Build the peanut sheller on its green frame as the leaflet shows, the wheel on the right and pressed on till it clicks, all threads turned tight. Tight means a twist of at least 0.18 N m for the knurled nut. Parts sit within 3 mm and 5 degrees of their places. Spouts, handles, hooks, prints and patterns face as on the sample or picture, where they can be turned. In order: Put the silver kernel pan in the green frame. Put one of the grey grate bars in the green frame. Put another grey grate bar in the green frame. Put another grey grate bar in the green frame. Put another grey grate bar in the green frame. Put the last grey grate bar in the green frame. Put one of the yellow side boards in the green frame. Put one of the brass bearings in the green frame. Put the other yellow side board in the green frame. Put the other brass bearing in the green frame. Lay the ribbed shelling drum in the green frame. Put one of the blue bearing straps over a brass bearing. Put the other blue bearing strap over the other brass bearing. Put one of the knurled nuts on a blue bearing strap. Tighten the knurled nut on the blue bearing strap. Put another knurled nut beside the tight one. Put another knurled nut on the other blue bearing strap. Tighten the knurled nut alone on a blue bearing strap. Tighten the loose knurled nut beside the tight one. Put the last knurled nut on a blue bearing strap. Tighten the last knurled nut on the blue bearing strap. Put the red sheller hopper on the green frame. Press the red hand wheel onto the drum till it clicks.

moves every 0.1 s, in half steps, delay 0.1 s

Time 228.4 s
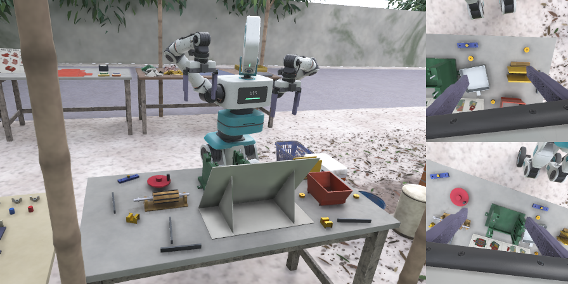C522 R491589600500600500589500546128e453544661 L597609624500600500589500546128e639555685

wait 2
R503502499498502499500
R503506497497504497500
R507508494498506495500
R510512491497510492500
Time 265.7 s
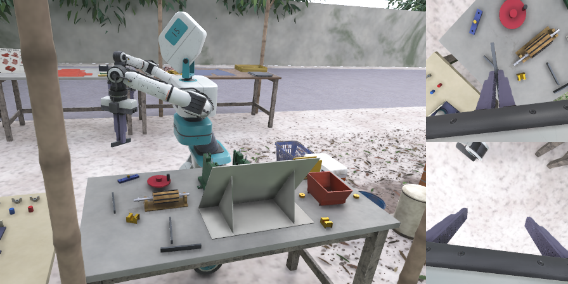C522 R363627708500600500432500427128e394583772 L414619530500600500597500475007e484577538

B567501505
B564501505
B561500505
B557500505
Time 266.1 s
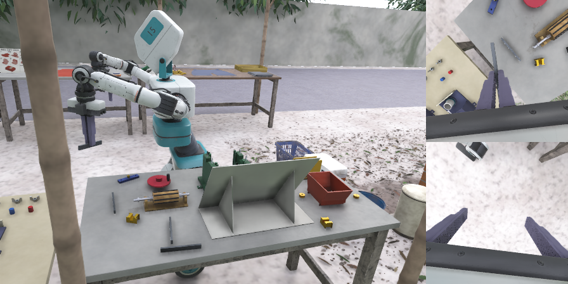C522 R334627697500600500433500426128e364583761 L388619519500600500597500476007e458577529

B552500504
B547500504
B541500503
B534500503
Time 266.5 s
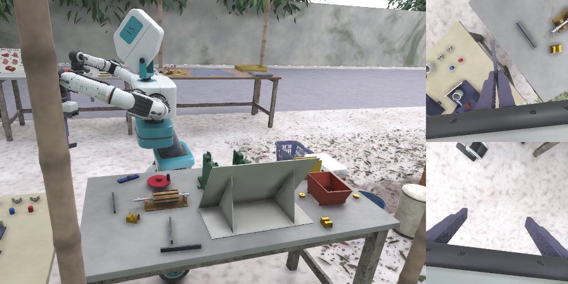C522 R311627687500600500434500425128e340583752 L367619511500600500597500478007e437577521

B527500502
B520500502
B512500501
hold
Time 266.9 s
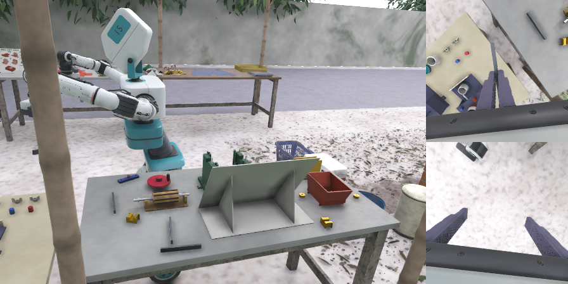C522 R299627682500600500435500424128e327583747 L356619506500600500598500478007e426577517

B500500502
B499500507
B500500513
B501500519
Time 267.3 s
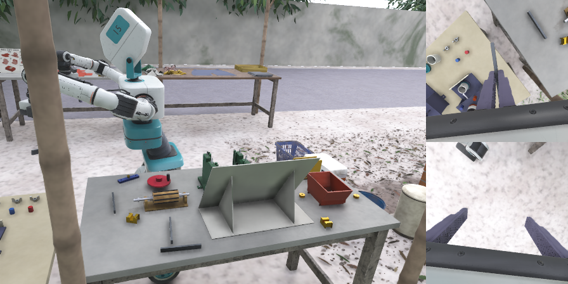C522 R298627681500600500436500423128e326583746 L357619505500600500598500479007e427577517

B501500523
B500500528
L503498499 B500500533
B500500538
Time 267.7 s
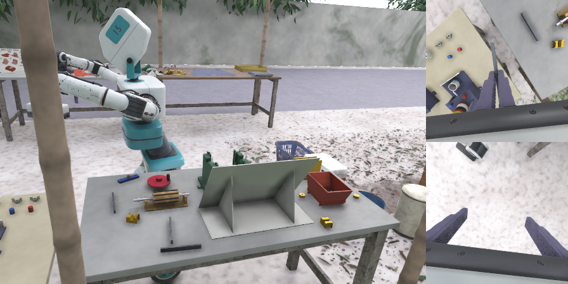C522 R296627672500600500441500419128e319583739 L367619501500600500599500486007e436577517

R501500498 B500500543
B500500547
B500500551
L502500501 B500500555
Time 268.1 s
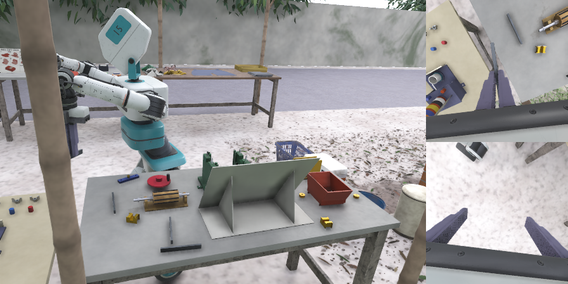C522 R294627655500600500452500412128e308583725 L387619495500600500600500500007e454577521

B500500560
B500500563
B500500566
R500500500 B500500569
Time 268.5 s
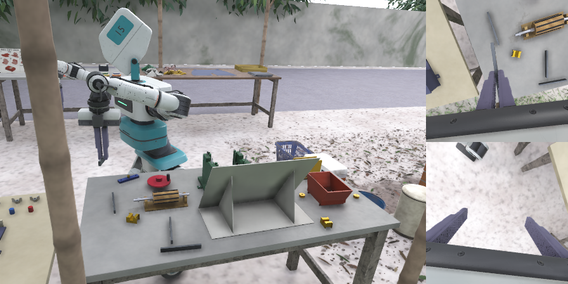C522 R296627632500600500469500405128e297583703 L417619492500600500598500518007e477577529

B500500572
B500500575
B500500577
R501500498 B500500579
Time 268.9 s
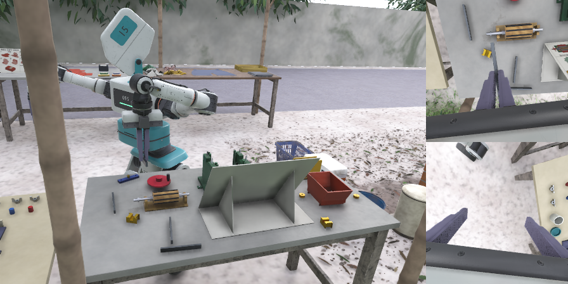C522 R303627605500600500491500400128e288583674 L452619495500600500592500539007e503577545

B500500580
R500500500 B500500582
L502498501 B500500583
B500500583
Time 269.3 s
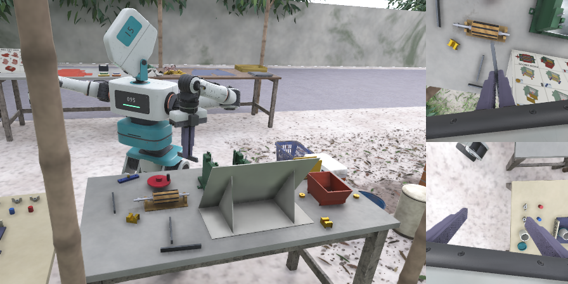C522 R318627577500600500516500401128e287583640 L490619508500600500579500561007e527577569

B500500583
B500500584
B500500584
B500500583
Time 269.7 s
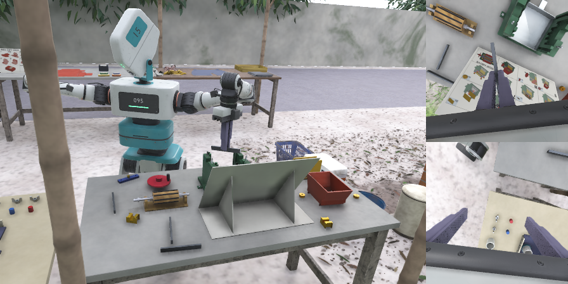C522 R341627553500600500541500409128e294583606 L525619531500600500561501579007e545577599

B500500581
B500500580
B500500578
B500500576
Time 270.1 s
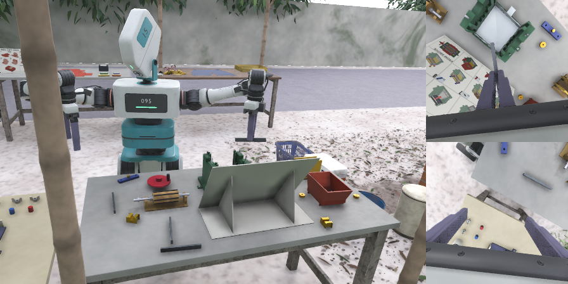C522 R369627536500600500563500422128e310583575 L552619562500600500539501592007e554577633

B500500574
L498498499 B500500572
B500500569
B500500566
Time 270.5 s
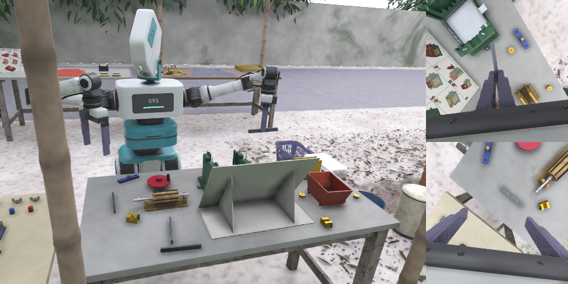C522 R397627527500600500579500439128e330583552 L569619595500600499516501599007e555577664

B500500562
B500500558
R498500499 B500500555
B500500551
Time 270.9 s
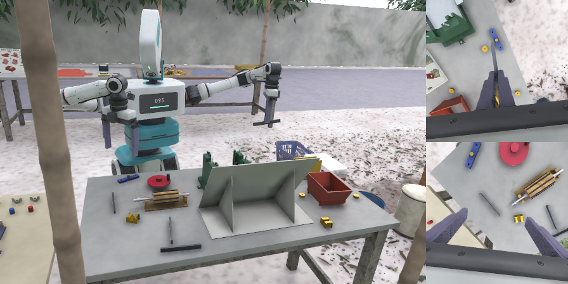C522 R421627525500600500590500456128e351583536 L577619625500600499497501600007e549577690

B500500546
L499500497 B500500542
B500500537
B500500532
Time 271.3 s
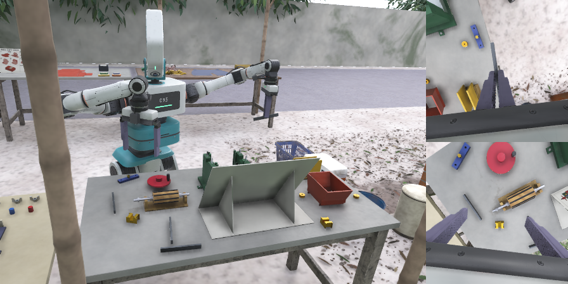C522 R440627526500600500595500470128e369583527 L579619648500600499482501598007e542577708

R498500499 B500500527
B500500522
B500500517
R497500501 L501498498 B500500512
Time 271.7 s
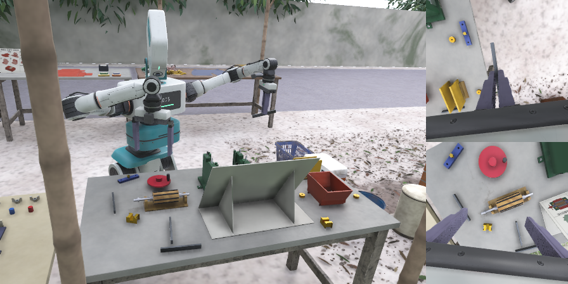C522 R451627529500600500598500478128e380583523 L579619662500600500473500596007e537577719

B500500507
hold
hold
R504508489500496500460 L493500486
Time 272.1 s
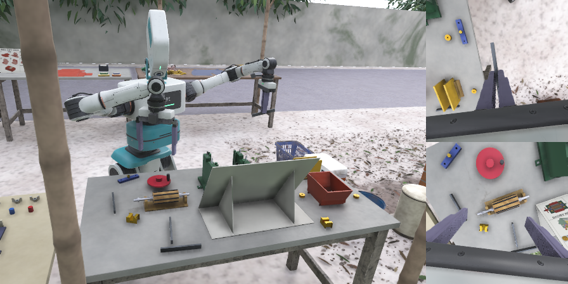C522 R453627530500600500598500480128e383584522 L579619666500600500471500596007e535577721

R510520474500494500460 L482504469499500502500
R517532457500490500460 L471508448499500504500
R525542443500484500500 L461510431498500506500
R530552430500482500460 L454510417498500506500
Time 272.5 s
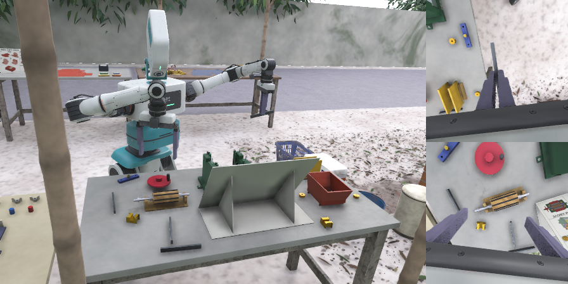C522 R455631524500600500599500485118e384585522 L575620659499600499471500596007e536576718

R531556422498480499460 L448512408498500506500e509478450
R532558420498478499460 L445514407498500506500e508476443
R535560419499478497460 L446514408498500506500e507482438
R535560419499480497477 L447512406497500507500e507488434
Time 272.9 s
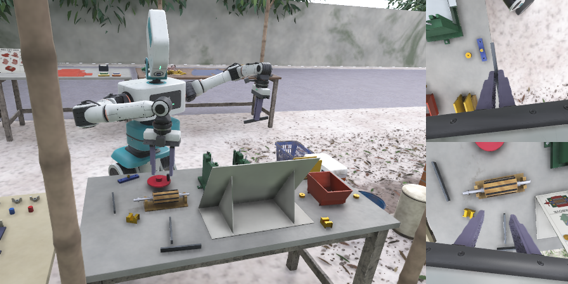C522 R462643508499600501600501500048e391590521 L564623639495600498471500596007e539572707

R535558419498480499500 L447512406497500507500e506490431
R535558419496478499500 L447512406498500506500e502492430
R533560423496480499500 L447512406498498506500e497492426
R524560441498484499500 L447512406497498507500e494496424
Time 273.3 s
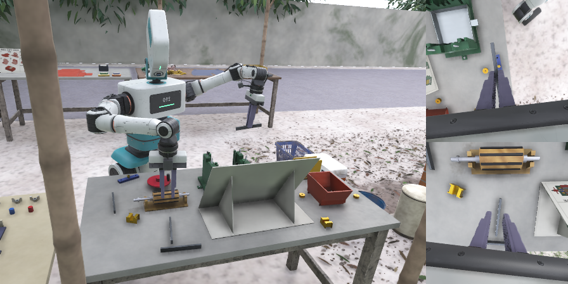C522 R470656490500600501599500517025e403595521 L553626618490599497471500596007e540569691

R516556459498488499500 L447514406497500507500e490498423
R511546478 L446514408496500505500
R505532493 L446512408496500505500
R500516500 L447512406498500506500
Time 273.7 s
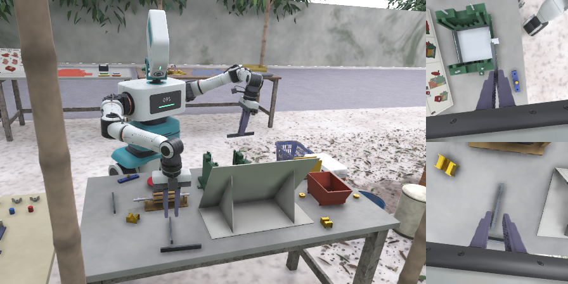C522 R474668481500600501597500525025e413600523 L541629596485599496470500595007e538569673

L450516409498500506500
L460526428e476514437
L473534450497500503500e485514457
L486534475
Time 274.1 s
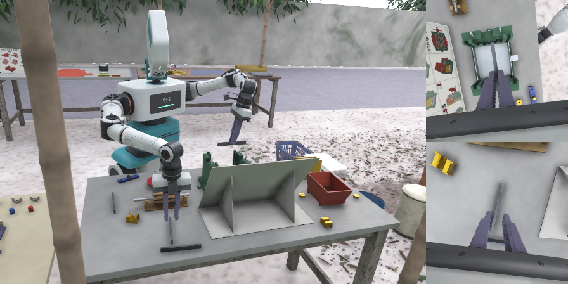C522 R474671481500600500597500525025e412601523 L531633577481598495470499596007e533572655

L499530493
L502516501
hold
L500498500
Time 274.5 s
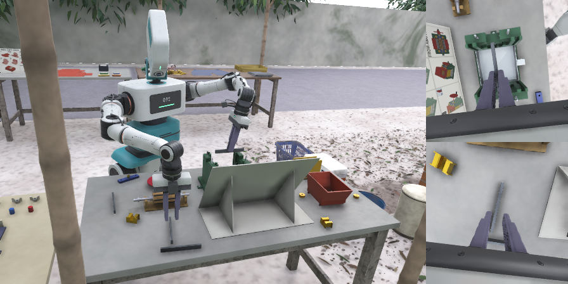C522 R474670481500600500597500525025e412601523 L529640574480598494470500595007e533575653

hold
R500502500 L500502500
R498514506500506500500 L496512500501500496500
R496528509500512500500 L492526499502500494500
R495540507500510500500 L488538497503500493500
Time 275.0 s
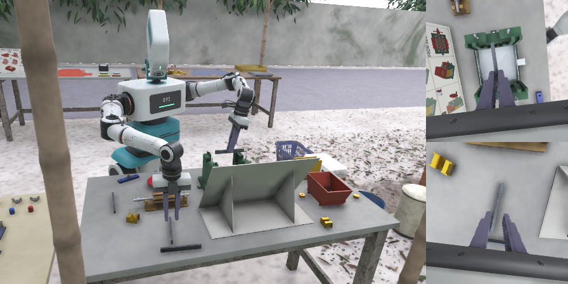C522 R474672481500600500597500523025e412602523 L529641574481598494470500595007e533575652

R497546503500506500500 L490544498504500491500
R499542502 L494542500
R500528500498502499475 L496534499e501508498
R499514502 L496518500
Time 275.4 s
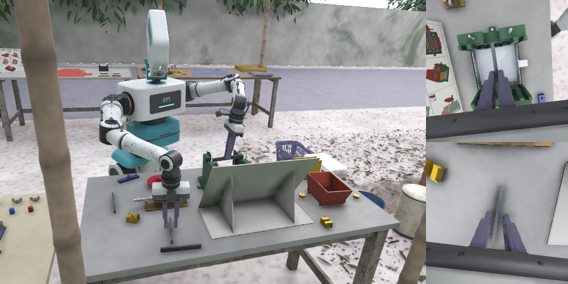C522 R474681482500600500598500518025e411606523 L527650573487599496470500596007e533578651

L492506499
L494508498499500504500
L498516499497500507500
L498512499
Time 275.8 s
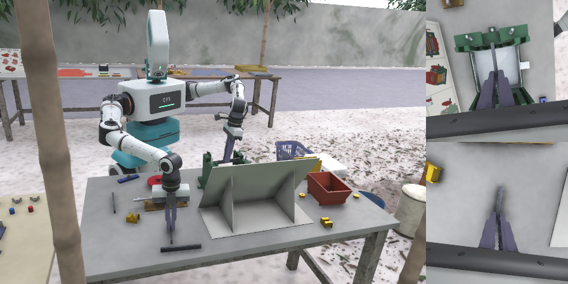C522 R473683482500600499598500518007e410607523 L526654573486599496470500595007e533579650

L498502499499500502500
L498498499
hold
L498502499499500502500
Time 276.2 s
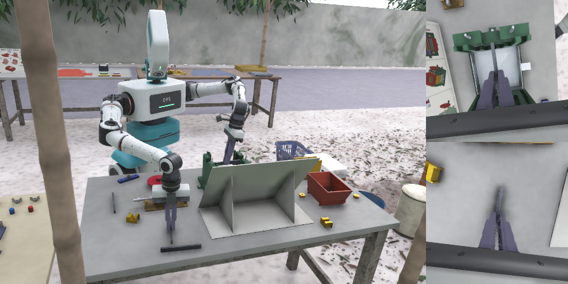C522 R473683482500600499598500518007e410607523 L526655573483598495470500595007e534580651

L500514500499500504500
L500526500498500506500
L501534503
L502532501499500502500
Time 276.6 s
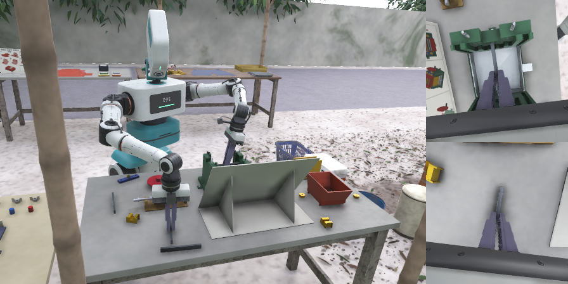C522 R473683482500600499598500518007e410607523 L526660573480598494470500595007e535583651

L500526500
L500518500
hold
hold
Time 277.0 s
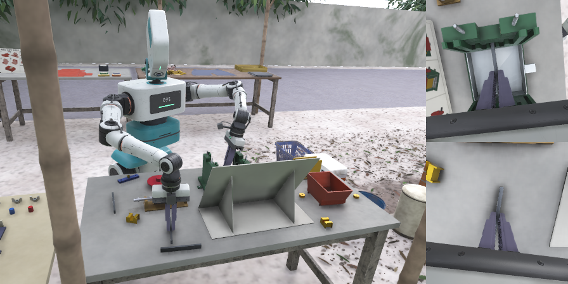C522 R473683482500600499598500518007e410607523 L526665573480598494470500595007e536586651

hold
hold
R500486500 L500502500500500500510
R502470501 L500502500500500500509
R504452512
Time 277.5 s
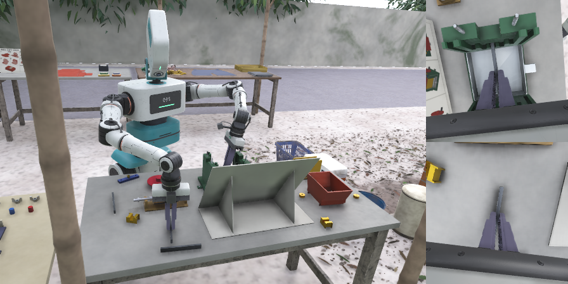C522 R473681482500600499598500518007e410606523 L526665573480598494470500595007e536586651

R505440530502502501500
R511430548502504501500
R514428562500506500500
R514428568500508500500
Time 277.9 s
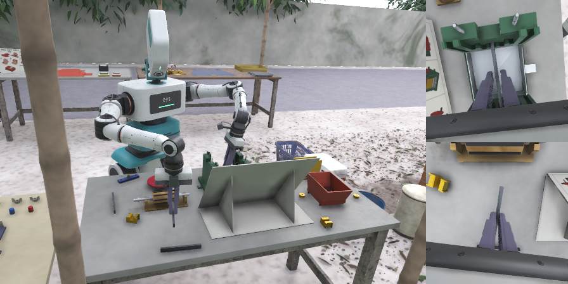C522 R475667490500600500599500515007e407601522 L526665573480598494470500595017e536586651

R513430570503508499500
R515430571503508499500e499464502
R515430571502506501500 L502498501
R517430571502506501500 L501486503
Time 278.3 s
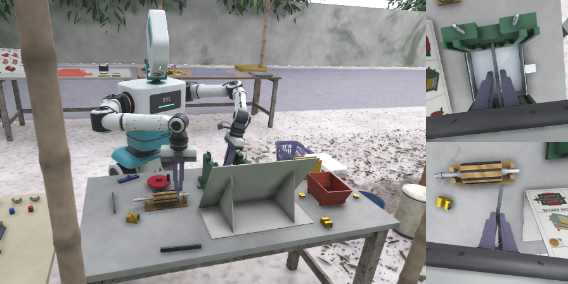C522 R478652506501600500600500509007e405593522 L526665573480598494470500595016e536586651

R516432569500506500500 L500470500
R513440559500506500500 L498458499e494474500
R510450549502506501500 L500448500501500498500
R507466535 L504434501504500491500
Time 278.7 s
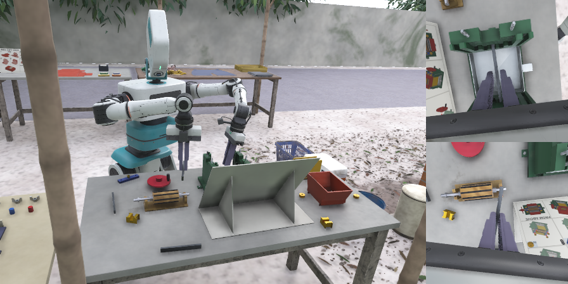C522 R481638520500600500600500504007e407587523 L526658573480598494470500595016e535583652

R504478521500502500500 L506422502507500481500
R501488509 L506422502507500477500
L506430502506500479500
L504450501504500484500e474462490
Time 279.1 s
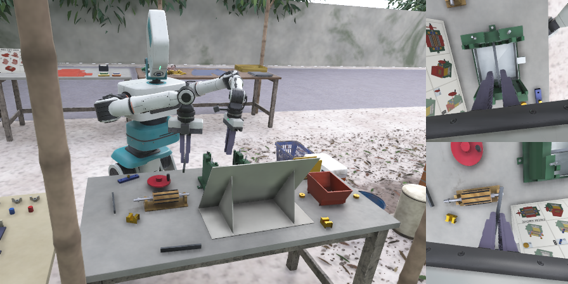C522 R482633524500600500600500503007e409584524 L527641573494600498470500595016e531573650

L503468499504500491500
L502484501
hold
hold
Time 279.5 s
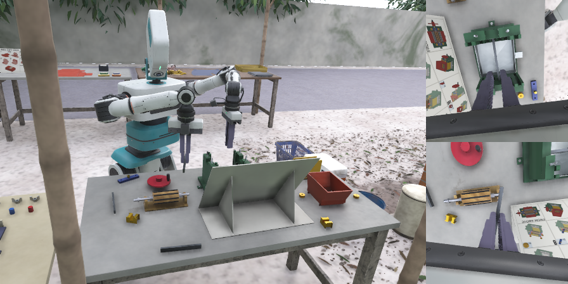C522 R482634524500600500600500503007e409584524 L528635574500600500470500595016e527568648

hold
R500500500 B500500501
B500500508
B500500521
B500500536
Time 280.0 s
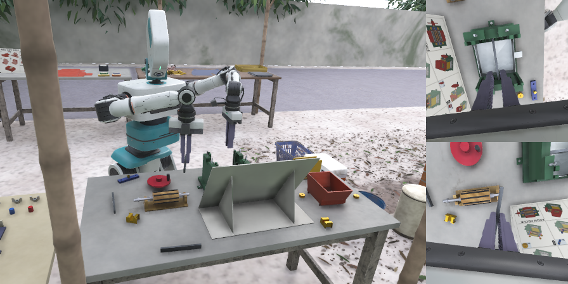C522 R483634525500600500600500504007e410584524 L528635574500600500469500595016e527568649

R503498503 B500500549
L501500503 B500500559
R502498501 L501500503 B500500565
R502498501 B500500569
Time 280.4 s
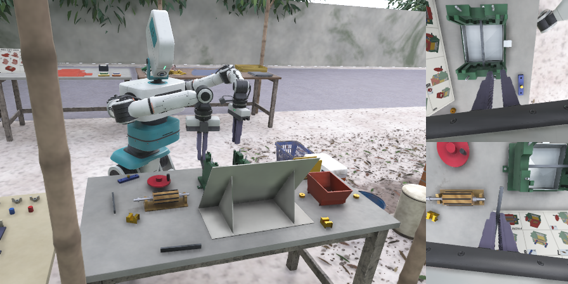C522 R501634535500600500598500518007e429584524 L538635591500600500456500590016e526568665

B500500570
B500500567
B500500560
B500500550
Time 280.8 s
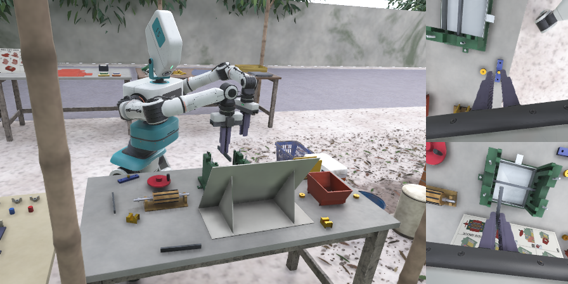C522 R524634555500600500592500539007e456584529 L549635618499600500438500578016e521568687

B500500538
R499498497 B500500525
L499500497501500498500 B500500511
R497500497
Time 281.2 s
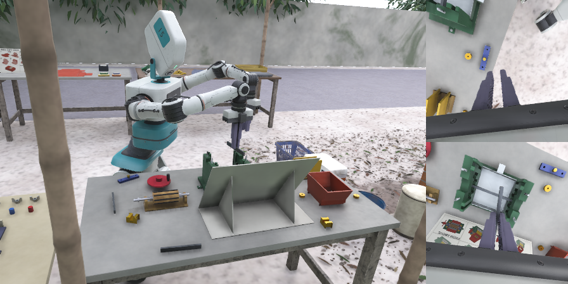C522 R535634569500600500587500550007e471584534 L552635634499600500429500570016e516568700

L499500497
hold
hold
R500498500500492500500
